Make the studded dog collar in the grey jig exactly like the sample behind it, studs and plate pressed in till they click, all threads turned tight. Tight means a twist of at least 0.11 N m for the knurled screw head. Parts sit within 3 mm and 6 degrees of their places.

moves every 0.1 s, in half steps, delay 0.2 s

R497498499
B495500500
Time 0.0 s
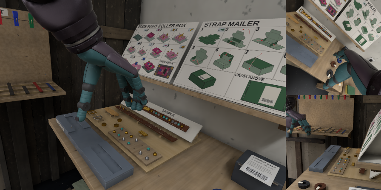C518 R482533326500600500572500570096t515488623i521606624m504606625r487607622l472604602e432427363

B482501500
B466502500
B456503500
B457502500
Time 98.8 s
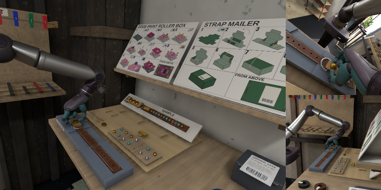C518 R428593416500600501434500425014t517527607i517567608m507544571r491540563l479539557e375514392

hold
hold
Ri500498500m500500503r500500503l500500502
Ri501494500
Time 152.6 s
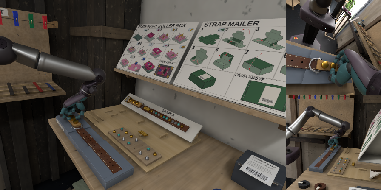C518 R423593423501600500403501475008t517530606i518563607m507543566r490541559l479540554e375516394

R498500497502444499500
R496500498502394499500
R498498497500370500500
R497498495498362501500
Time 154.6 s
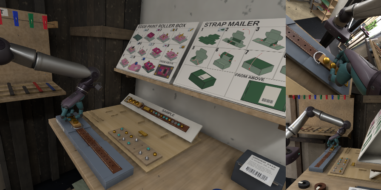C518 R423593423501600500426501433008t517530606i518563607m507543571r491541564l479539558e372517395

R502498499501598502500t500502499i500498499m500500501r500500501l500500501
R501498497501546502500t500499499i499501499
R498498497501474502500t500497500i500502500
R496498498502416499500t500498499
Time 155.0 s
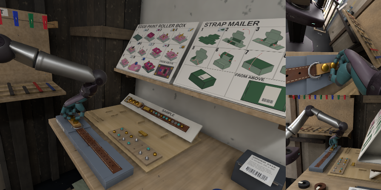C518 R423593423501600500400501500008t517530606i518563608m507543569r491540562l479539556e376513391

R497498495500378500500i500501500
R498498497500364500500
R497498495498360501500
R497498495497366499500t500504501i500496500m500500504r500500503l500500502
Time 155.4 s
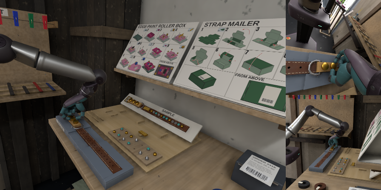C518 R423593423501600501405501470012t517528605i518565607m507543571r490540563l479539557e376515392

R500498496499402498500
R501498497499454498500t500499501i500496501
R501498497500526500500t500502499i500498499m500501500r499500500
R502500499500584500500t501506497i501495496m500500497r500500497l500500498
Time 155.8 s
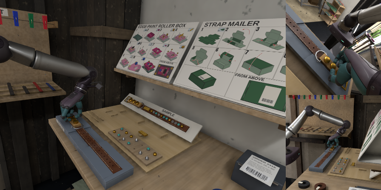C518 R423593422500600500450501413009t517529606i518564608m507543574r490540566l479539559e370514393

R503500501500622500500t501510496i502492495r500500497l501500497
R503498501501636502500m500500497r500500497
R503498498501642502500t501509497i501491497m500500497r500500497l501501497
R503498498501636502500t502507498i501493498r500500498l500500498
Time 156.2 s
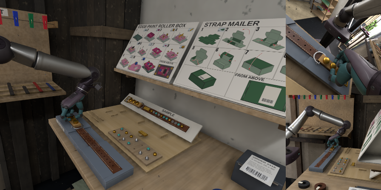C518 R423593423501600500426501432008t517530606i518563607m507543572r490540564l479539558e373515394

R502498499501598502500t501502499i501498499m500500501r500500501l500500501
R501498497501546502500t500499500i500501500m500500502
R498498497501476502500t500497500i500502499
R497498495500418500500
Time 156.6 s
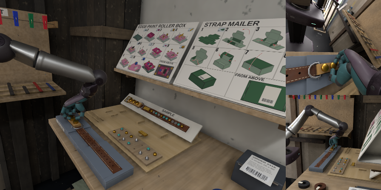C518 R423593423501600500400501500008t517530606i518563608m507543569r490540562l479539555e376513391

R497500495500380500500t500499499
R498500497500364500500
R498498497500360500500
R498498497500366500500t501504501i500496501m499500503r500500503l500500503
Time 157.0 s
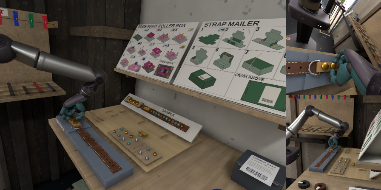C518 R423593423501600500405501470012t517527606i518565607m507543571r490540563l479539557e376515392

R498496497499402498500
R500498496499454498500t501501501i500501501
R501498497499526498500t500502498i500498498r499500500l500500499
R502500499500584500500t500506496i501494496m500500497r500500497l500500497
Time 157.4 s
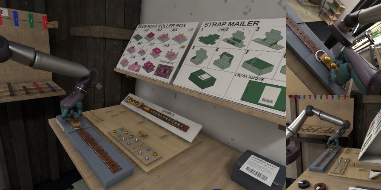C518 R423593422500600501450501413009t517529607i518564608m506543573r490540565l479539559e371514393

R503498501501622502500t500509496i501491496l501500497
R503498501501636502500m501500497r500500497l501501497
R503498498501642502500t501509497i501491497m501500497r500500497
R502498499501636502500t501507498i501493498m500500498r500500498
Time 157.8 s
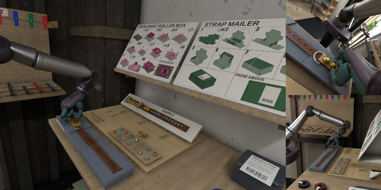C518 R423593423501600500427501432008t517530606i518563607m506543571r490540564l479539557e373515394

R502498499501600502500t500502499i500498499m499500500r500500501l500499501
R501498497501548502500t500499500i500501500m499500502
R499498498500476500500t500498500i500502500
R498498497500416500500t500498499m500500501
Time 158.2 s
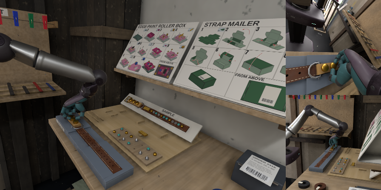C518 R423593423501600500400501500008t516530606i518563607m506543569r490540562l479540556e376513391

R496500498500378500500i500501499
R497500495500364500500
R497498495500360500500
R498496494498366501500t501504501i500496501m500500504r500500503l500500503
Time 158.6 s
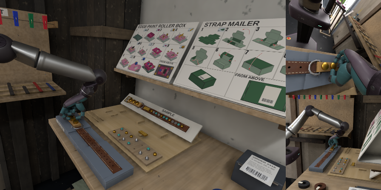C518 R423593423501600500405501470011t516528606i518565607m506543571r490540563l479539557e376514392

R500496496498404501500
R501498497497456499500t501499501i500496501
R499498498500526500500t500501499i500498499m500501500
R500500500502584499500t500505497i501495496m500500498r500500498l500500498
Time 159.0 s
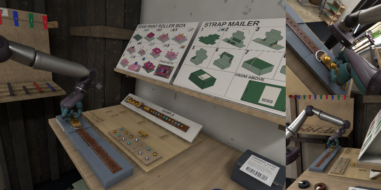C518 R423593422500600500450500413009t517529607i518564608m506543574r490540565l479539559e371514393

R503500501502622499500t501509496i502492495m500500497r500500497l501500497
R504498500500638500500t501509496m500500497r500500497
R504498500501642502500t501509497i501491497m500500497r500500497l501501497
R503498498501636502500t501507498i501493498l500500498
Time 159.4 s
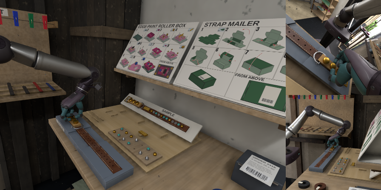C518 R423593423501600501427501432008t517530606i518563607m506543572r490540564l479539558e374515393

R503498498501598502500t500502499i500498499m500500501r500500501l500500501e497484485
R501498497501548502500t500499500i500501500m500500502
R499500498500476500500t500497500i500502499
R496500498500418500500
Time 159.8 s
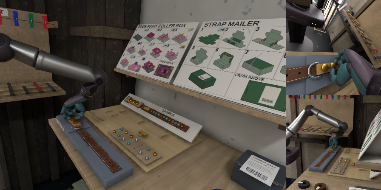C518 R423593423501600500400501500008t516530606i518563608m506543570r490540562l479539555e376513391

R497500495500378500500t500499499
R497498495500364500500
R497498495500360500500
R497496495498366501500i500501500m500500501r500500501l500500501
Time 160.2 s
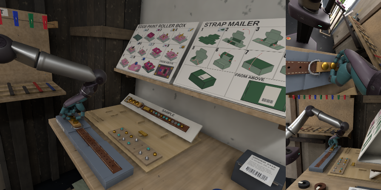C518 R423593423501600500405501470012t516527606i518565607m506543571r490540563l479539557e376515393

R500496496498404501500
R501496497497446499500
hold
Rt501500501i500500501m500500501r500500501l500500501
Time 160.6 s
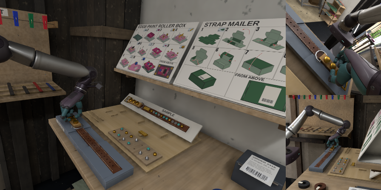C518 R422593422500600500450500413012t516528606i518566607m506543572r490540564l479539558e370514393

hold
Rm500500502r500500502l500500501
R501500497t500505500i500495500l500500501
Rt500505500
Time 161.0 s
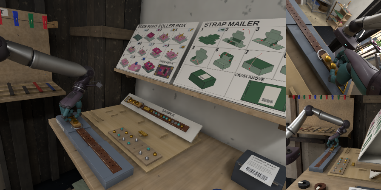C518 R423592422501600499458500409012t517527606i518566608m506543573r490540565l478539559e369514393

R501500497503526501500t500503500i500498500m500501500
R502500499503568501500t501502498i501497498m500501499r500500499
R502500499502608499500t501506497i501494497m500500497r500500497l501500498
R503500501500632500500t501509496i501491496m500500497
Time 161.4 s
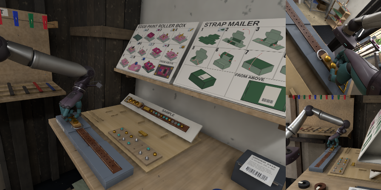C518 R423593422501600500452500412009t517530607i518564608m506543574r490540566l478539559e369514393

R502498499501640502500t501508497m500500497r500500497l501500497
R502498499501642502500t502509497m500500497r500500497
R502496499501618502500t501505498i501496498m500500499r500500499l500500499
R502498499501576502500t500500499i500501500m500500502r500500502l500500502
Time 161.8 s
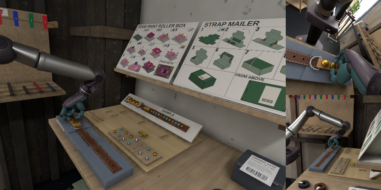C518 R423593423501600500406501467008t517530606i518563607m506544570r491540563l479539557e375515393

R501498497503510501500t500498500i500502500m500500502r500500502l500500502
R498500497503444501500i500502500
R496498498500394500500
R497498495500368500500
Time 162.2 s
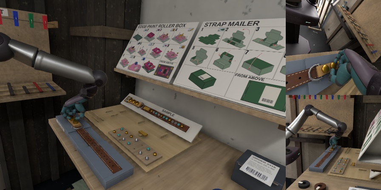C518 R423593423501600500400501502010t517529606i518565608m506543571r491540564l479539558e376513391

R497498495500360500500
R497498495500358500500
R498498497497382499500t500504500i500495500m500500503r499500502l500500502
R498498497497426499500t500501500
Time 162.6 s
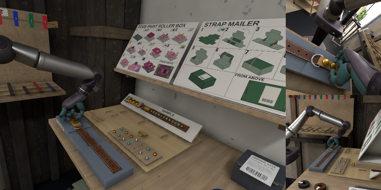C518 R423593422500600501424501435012t517528606i518566607m506543571r491540564l479539558e375515393

R501498497497490499500i500498500
R502498499500558500500t500503498i500498498
R503500501500606500500t501507497i501495497m500500497r500500497l500500497
R503498501500632500500t501506498l501500497
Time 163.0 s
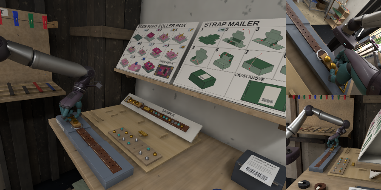C518 R423593422500600500452500413010t517528607i518564608m506543574r490540566l479539560e370514393

R502498499500640500500m500500497r500500497
R503496498503642501500t501506498i501494498m500500497r500500497l501501498
R503496498503620501500t500503499i500497499m500500499r500500499l500500499e501482480
R502496499501576502500t500500499i500501500m500500502r500500501l500500501
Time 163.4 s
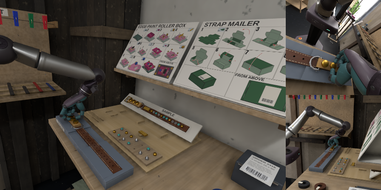C518 R423593423501600500406501466008t517530606i518563607m506543570r490540562l479539557e375515393

R499498498501512502500t500498500i500502500m500500502
R498500497500444500500
R498500497500396500500
R497498495500370500500
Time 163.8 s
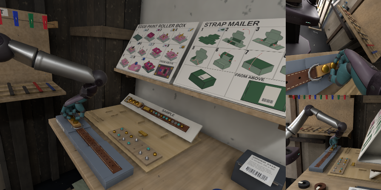C518 R423593423500600500400500502011t517529606i518565607m506543571r490540563l479540557e376513391

R497498495500360500500
R497498495500358500500
R498498497498382501500t500503500i500496500m500500503r500500503l500499502
R498498497497426499500t501500500
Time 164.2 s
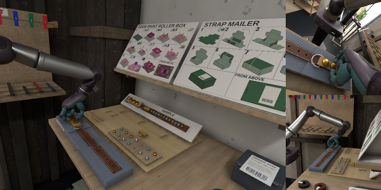C518 R423593422501600501424501435011t517528606i518565607m506543571r490540563l479540557e374516394

R501498497497492499500i500500501
R502498499500558500500t500504498i500498498r500501500
R504500500500606500500t500508497i501494497m500500497r500500497l501501498
R503500501500630500500t501510497i502491496
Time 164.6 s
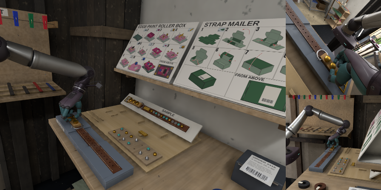C518 R422593422501600500452500413011t518528606i518564608m506543574r490540566l478539559e369515393

R503498501501640502500m500500497r500500497l501501497
R504498500503644501500t502509497m500500497r500500497
R503498498503620501500m500500497r500500497l500500498
R502498499501578502500m500500497r500500497l500500498
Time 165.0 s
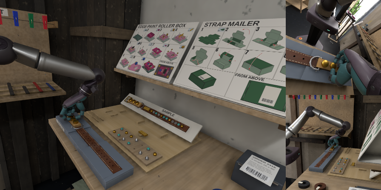C518 R423593423501600500406501466008t517530606i518563607m506543570r490540562l479540556e375516394

R501498497m500500497r500501497l500500498
hold
Rm500500497r500501498l500501498
hold
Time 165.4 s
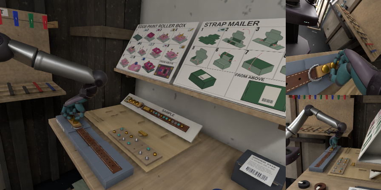C518 R423593423500600500400500508008t516530606i518563608m506543566r490540559l479540554e376513391

Rt502507497i501493497
Rt500502499i500498499m500500501l500499501
R499498498500492500500t500499500i500501500m500500502r500500501
R498498497500454500500t500497500i500503500
R498500497502410499500
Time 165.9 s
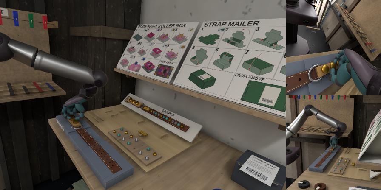C518 R423593423500600500400500509008t516530606i518564608m506543565r490541557l478540553e376513391

R497500495500378500500
R497500495500364500500
R497498495499360498500m500500502r500500502l501500502
R498498497499366498500t501505500i499495500m500500509r500499508l501499506
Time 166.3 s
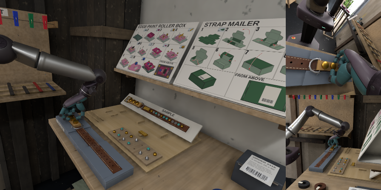C518 R423593423501600501408501460012t516527606i518566608m506543566r490541558l478540553e376515393

R498496497497404499500
R501498497497448499500t501501500i500499500
Rt500504497i501494496m500501500r500501500
R503500498500502500500t501511495i503487493m500500497r500500497l500501498
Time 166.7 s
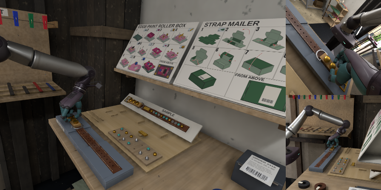C518 R422593422500600500454500411011t517529607i517566609m506543574r490540565l479539559e370514393

R502498499502544499500t501518491i504481489l501500497
R503498498502590499500t501519491i504480488m500500497r500500497l501500497
R504498500502624499500t502519491i503479487m500500497r500500497l501500498
R504498500501638502500m500500497r500500497l500500498
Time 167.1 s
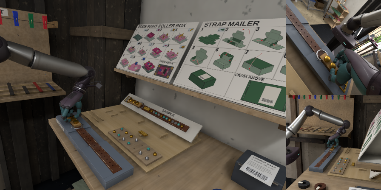C518 R422593422501600500447500415010t516530606i518566609m506543572r491540563l479539557e370515393

R503498498501642502500t506518491i500480487m500500497r500500497l500500498
R503498498501636502500t509518491m500500497r500500497l500500498
R502498499503600501500t512518491m500500497l500501498
R501498502503558501500t515518491m500500497r499501498l500501498e496492493
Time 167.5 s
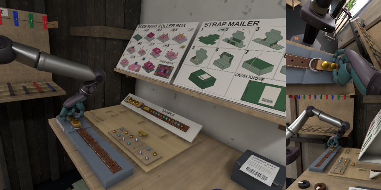C518 R423593422501600499403501475008t508531605i524565609m506543568r491540559l479539554e376515393

R499498506503524501500
Ri498480487m500501498r500501499l500501499
Rt506517491r500501499l500501499
Rm500501499r500502499l500501499
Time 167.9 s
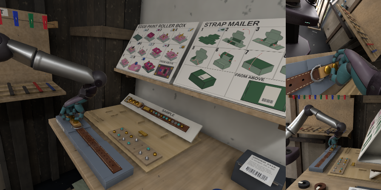C518 R424593421501600499400501508007t516532606i523565609m506544564r490541557l479540552e375513391

Rt503518490i500483490
R498498508
R500500500500500500500
Ri502482489
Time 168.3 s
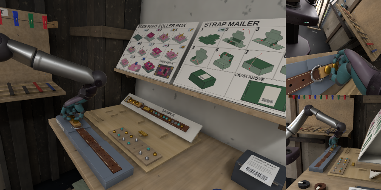C518 R424593421501600499400501508006t516532606i520563608m506545563r490542556l478542551e375513391

R499500503
hold
R499500498500500500500
hold
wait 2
